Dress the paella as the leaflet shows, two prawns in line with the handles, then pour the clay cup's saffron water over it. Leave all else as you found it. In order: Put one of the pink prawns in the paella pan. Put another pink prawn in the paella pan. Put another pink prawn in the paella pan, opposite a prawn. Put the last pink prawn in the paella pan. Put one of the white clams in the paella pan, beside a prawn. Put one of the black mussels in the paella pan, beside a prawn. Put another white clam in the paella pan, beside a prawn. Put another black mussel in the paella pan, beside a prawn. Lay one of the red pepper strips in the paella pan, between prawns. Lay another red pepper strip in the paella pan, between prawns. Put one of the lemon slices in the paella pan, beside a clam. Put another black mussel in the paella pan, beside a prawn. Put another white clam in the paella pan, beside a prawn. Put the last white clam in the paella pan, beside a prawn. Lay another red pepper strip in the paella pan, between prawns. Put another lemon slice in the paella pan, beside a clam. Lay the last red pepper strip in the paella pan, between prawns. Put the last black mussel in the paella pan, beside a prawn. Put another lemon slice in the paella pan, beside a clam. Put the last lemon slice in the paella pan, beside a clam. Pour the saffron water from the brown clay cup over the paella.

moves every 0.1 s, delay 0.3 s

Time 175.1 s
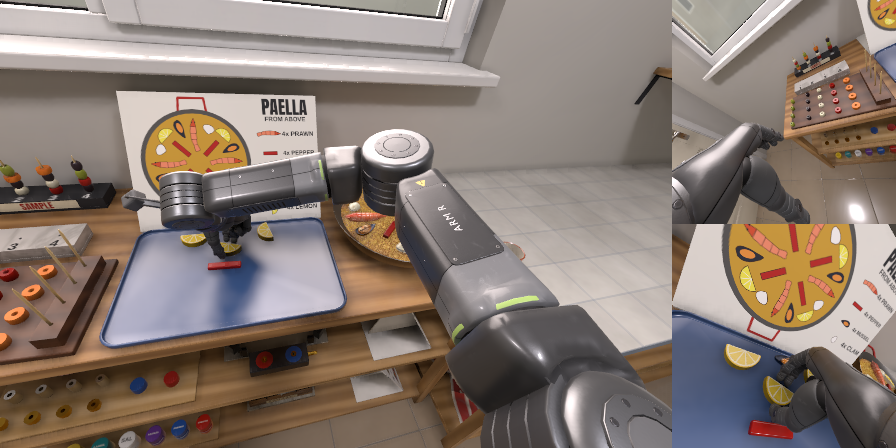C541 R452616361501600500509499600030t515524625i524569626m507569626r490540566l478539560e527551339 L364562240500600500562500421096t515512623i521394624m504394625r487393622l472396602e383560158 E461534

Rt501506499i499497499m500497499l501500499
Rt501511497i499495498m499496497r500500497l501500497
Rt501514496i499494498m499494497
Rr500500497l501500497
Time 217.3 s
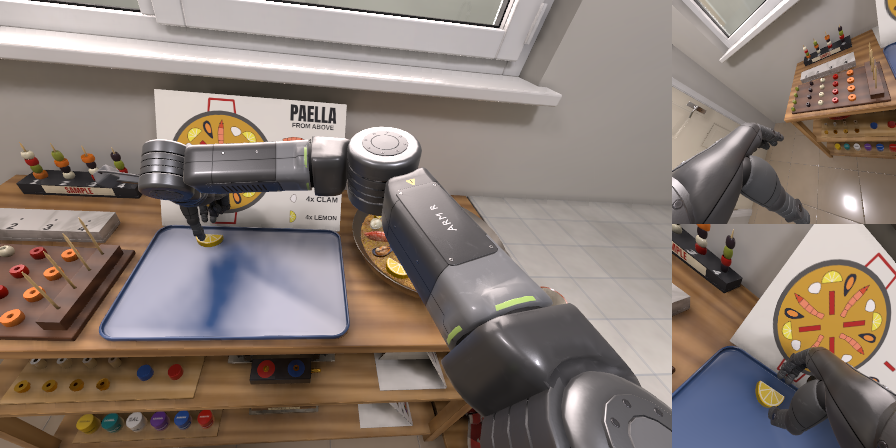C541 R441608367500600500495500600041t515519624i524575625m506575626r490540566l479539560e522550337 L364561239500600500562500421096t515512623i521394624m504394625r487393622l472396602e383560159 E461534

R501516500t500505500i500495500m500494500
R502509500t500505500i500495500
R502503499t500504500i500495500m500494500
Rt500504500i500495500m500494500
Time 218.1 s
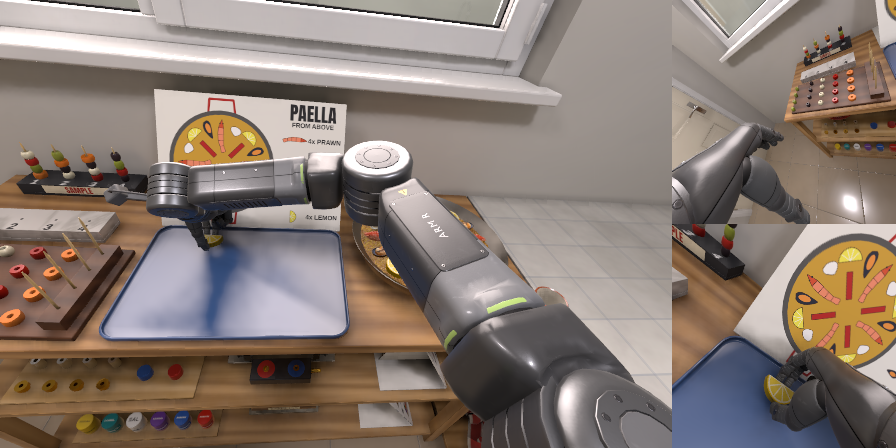C541 R441616366500600499496501600026t515525625i524566626m506565626r490540566l479539560e521555337 L364561239500600500562500421096t515512623i521394624m504394625r487393622l472396602e383560159 E461534

Rt501515496i499496498m500494497r500500497l500500497
Ri499494498r500500497
Rt501513497m500493498r500500497l501500497
R501494500501500500500i499493498r500500497
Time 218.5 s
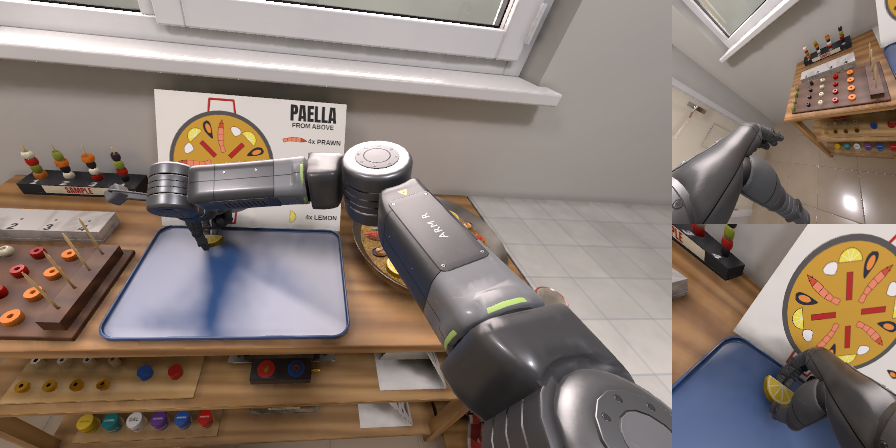C541 R441616367500600499496501600024t515526624i524566625m506565625r490540564l479539558e521555337 L364561239500600500562500421096t515512623i521394624m504394625r487393622l472396602e383560159 E461534

R501486499r500500497l501501498
R504474499t500512497r500500497l500500498e503485501
R509464499500499500500e510479502
R520461498500497500500i500494499r500501497l500500498
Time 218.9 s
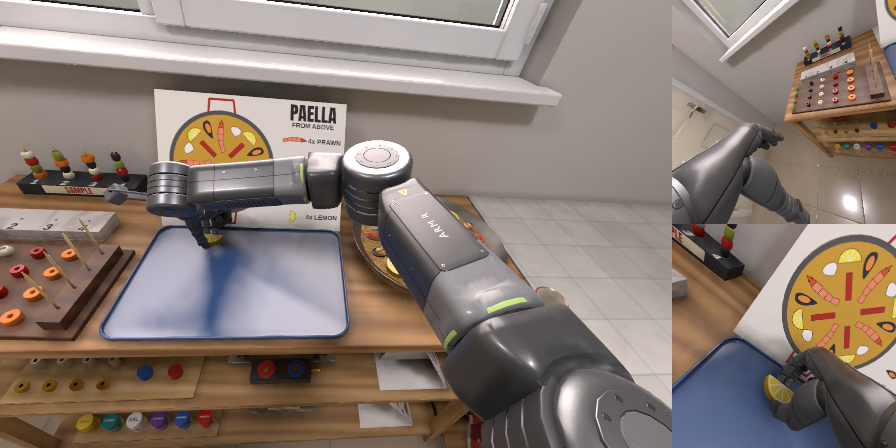C541 R441614366500600500496500600023t515527624i523565625m507564626r490540561l479539555e521554337 L364561239500600500562500421096t515512623i521394624m504394625r487393622l472396602e383560159 E461534

R534465497500495500500
R550478495500493500500
R563488495500491500500m499493497r499501499l500501499
R571496494500489499500e577498502
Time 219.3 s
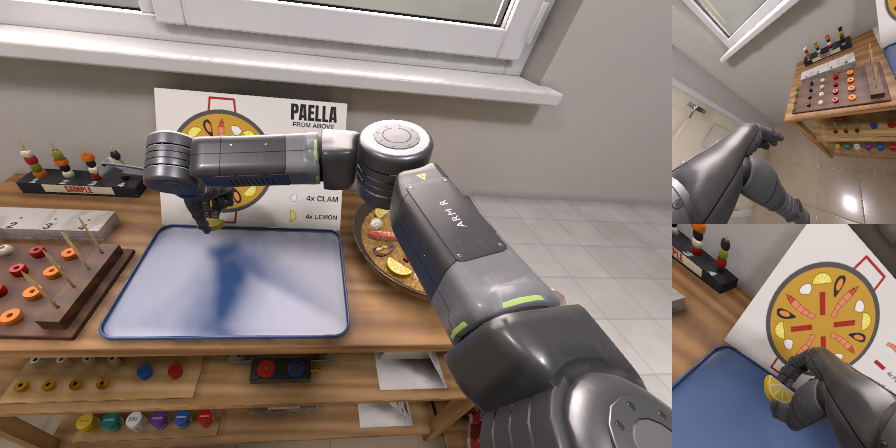C541 R448601366500600501493499600023t515527624i524565625m507564626r491541557l479540553e530546339 L364561239500600500562500421096t515512623i521394624m504394625r487393622l472396602e384560159 E461534

R574499493499489499500
R574499492499489500500r500501499l500501499
R575501492499489500500
R576499493500488500500
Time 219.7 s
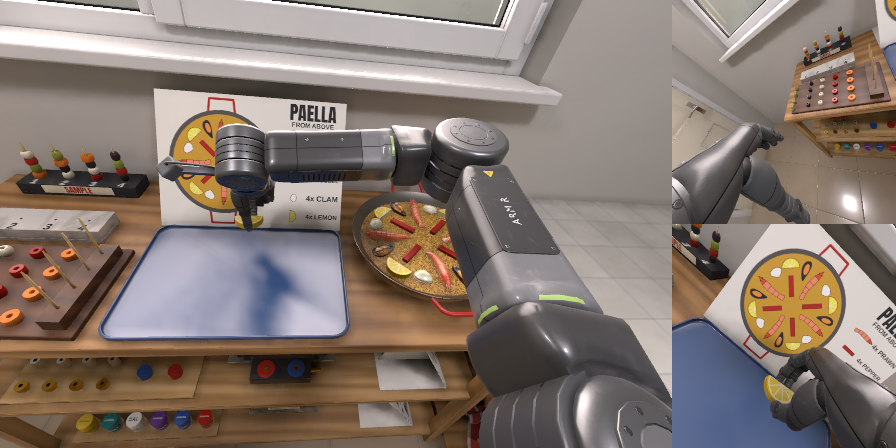C541 R472598363500600501479499598023t515527624i524565625m506564625r490542557l479541552e557545340 L364561240500600500562500421096t515512623i521394624m504394625r487393622l472396602e383560158 E461534

R576499493499488499500
R575499493499489499500
R575499493499489499500
R573499492500489500500e563522438
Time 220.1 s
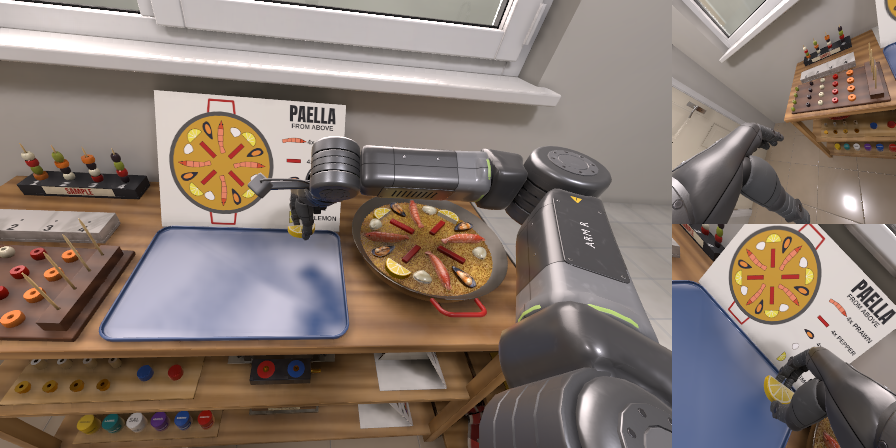C541 R500599360500600501465499594023t515527624i524565625m506564625r490542556l478541551e589550329 L364561240500600500562500421096t515512623i521394624m504394625r487393622l472396602e383561159 E461534

R573499492500489500500e556524433
R574500493500489500500e546526430
R574499494500489500500e535525431
R574500493499489499500e525524437
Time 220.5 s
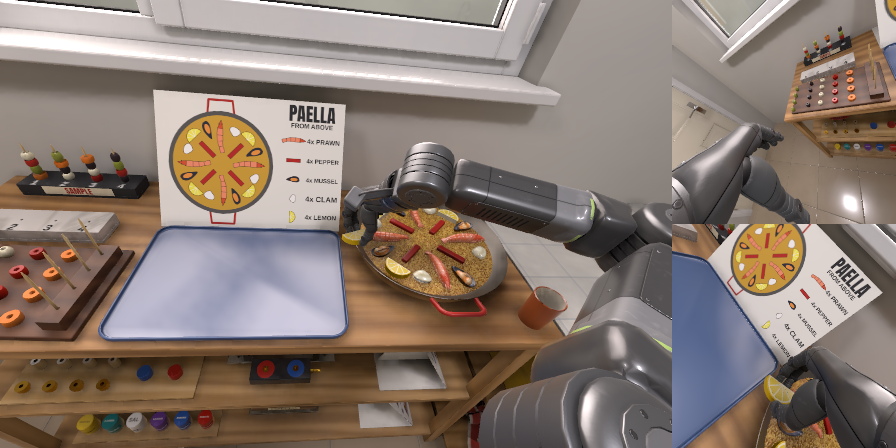C541 R529598357500600501452499587023t515527624i524565625m506564625r490542556l478541551e614558306 L364561239500600500562500421096t515512623i521394624m504394625r487393622l472396602e383560159 E461534

R574500492499488499500
R573500493499488499500
R574500494500488499500e507515458
R568503494500489499500e503514468
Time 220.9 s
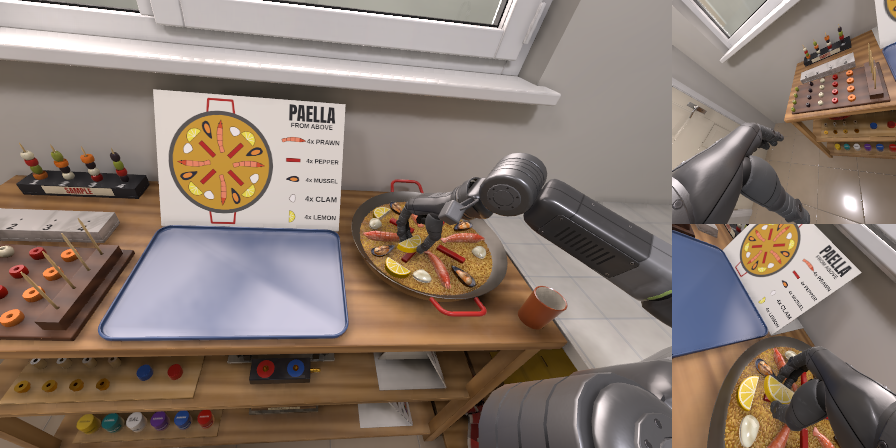C541 R557598355500600500439500579023t515527624i524565625m506564625r490542556l478541551e624568281 L364561240500600500562500421096t515512623i521394624m504394625r487393622l472396602e382561159 E461534

R559509495500491500500e501512475
R545511496500493499500e500507484
R530509498500495499500
R516504499500497499500
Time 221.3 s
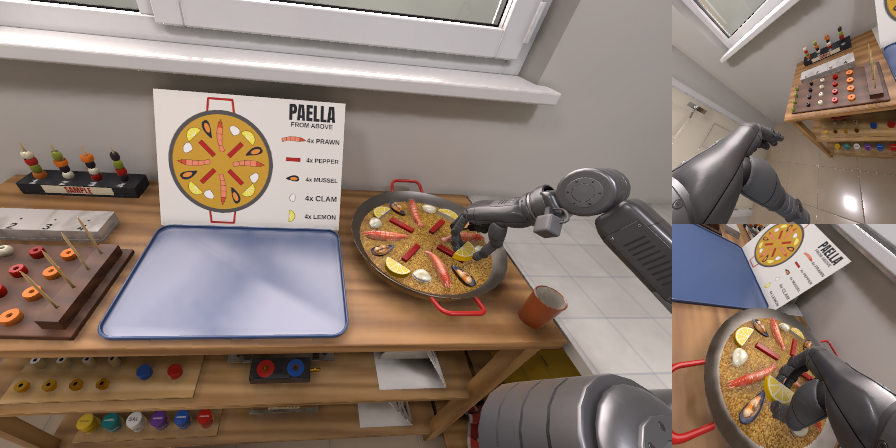C541 R583599352499600501429499570023t515527624i524565625m506564625r490542556l478541551e626573267 L364561239500600500562500421096t515512623i521394624m504394625r487393622l472396602e382561159 E461534

R507501500
hold
hold
hold
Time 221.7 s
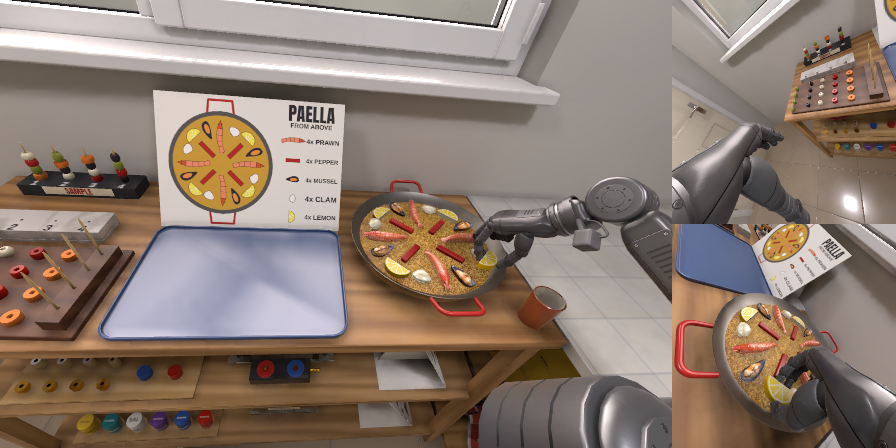C541 R592602351500600501425499567023t515527624i524565625m506564625r490542556l478541551e626574264 L364561240500600500562500421096t515512623i521394624m504394625r487393622l472396602e382561159 E461534

hold
hold
R497500500
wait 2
R499499501
hold
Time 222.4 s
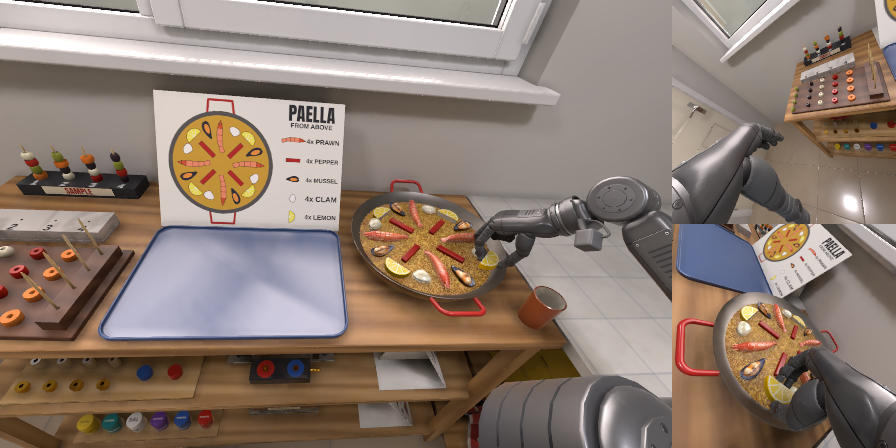C541 R592602351500600501426500567023t515527624i524565625m506564625r490542556l478541551e626574264 L364561240500600500562500421096t515512623i521394624m504394625r487393622l472396602e382561159 E461534

hold
R500507501
R500514502499499500500
R500518502
R499516502
R499513501
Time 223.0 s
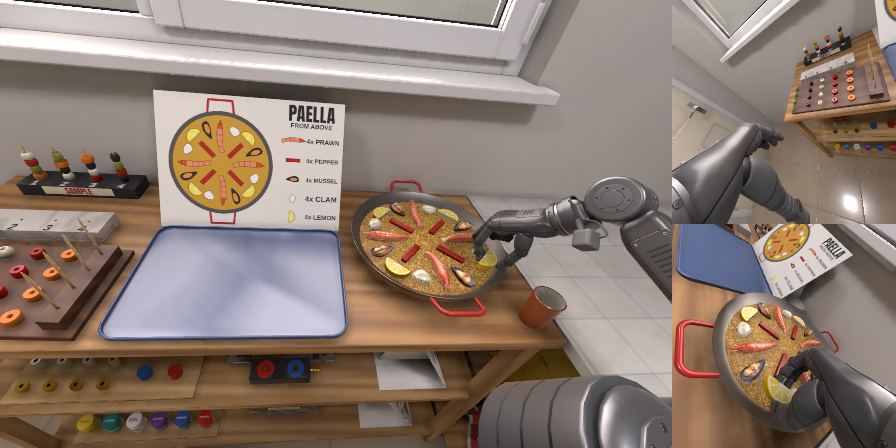C541 R592604351500600500425500567023t515527624i524565625m506564625r490542556l478541551e626574264 L364561240500600500562500421096t515512623i521394624m504394625r487393622l472396602e382561159 E461534

R500508500t500509498i499495499m500495499r500501500
R500504500t500503500i500498500m500498500r500501500
Rt500499500i500501500m500501500r500499500
Rt500499500i500501500r500499500
